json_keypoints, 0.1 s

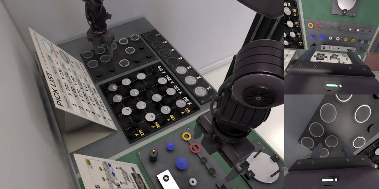R 453 -403 52, 0 0 -100, -71 71 0, 64. L 417 285 236, 0 0 -100, 0 100 0, 110. Base. Camera 658 396 742, -28 -55 -79, -88 47 -2
{"right": {"points": [453.3, -402.5, 171.7, 482.7, -432.2, 51.7, 423.7, -373.0, 51.7]}, "left": {"points": [417.5, 285.3, 356.5, 417.2, 350.2, 236.4, 417.2, 220.2, 236.5]}, "base": [0.0, 0.0, 0.000]}

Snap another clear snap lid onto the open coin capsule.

{"right": {"points": [453.0, -402.2, 164.8, 482.5, -431.9, 44.9, 423.5, -372.7, 44.8]}, "left": {"points": [417.3, 285.6, 356.4, 417.1, 350.4, 236.3, 417.2, 220.4, 236.5]}, "base": [-0.1, -0.2, 0.000]}
